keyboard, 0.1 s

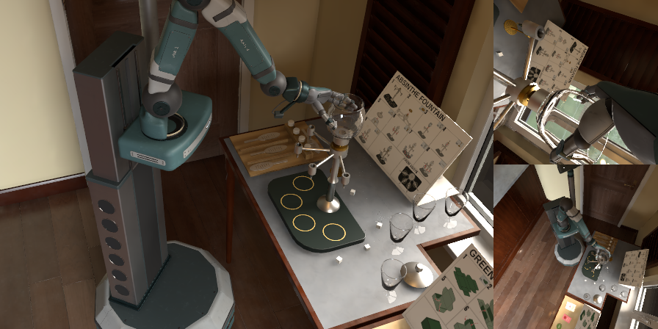R 321 1025 1343, 75 39 -54, 56 6 83, 96, tips 16 -13 122, 22 109 121, 5 109 125. Base. Camera 1415, 2 67 74, 100 -4 0

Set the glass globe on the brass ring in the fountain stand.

> d1 f1 x4
